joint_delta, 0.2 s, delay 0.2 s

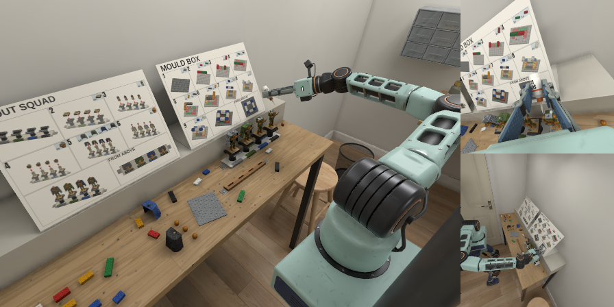R joints 97 84 83 87 -23 36 -56, 598 -350 203, 85 37 -37, 31 -93 -21, 25. Torso joints 383. Base. Camera -35 394 635, 60 -51 -61, -64 -77 1

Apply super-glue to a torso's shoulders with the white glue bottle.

R541452438527627500729497 B500500500
